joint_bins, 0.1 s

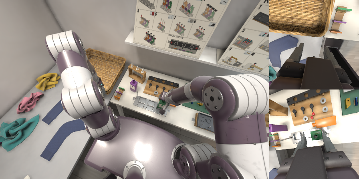R joints -28 -6 56 110 50 -6 -22, 369 -47 171, 39 11 -92, 0 -99 -12, 56. L joints 45 9 48 102 -2 21 -47, 277 409 138, -1 1 -100, -7 -100 -1, 72. Torso joints 765. Base. Camera 4 26 824, 47 18 -86, 36 -93 0

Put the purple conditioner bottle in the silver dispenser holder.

132 126 127 129 125 132 128 151 114 128 127 128 132 129 136 195 128 128 128 128
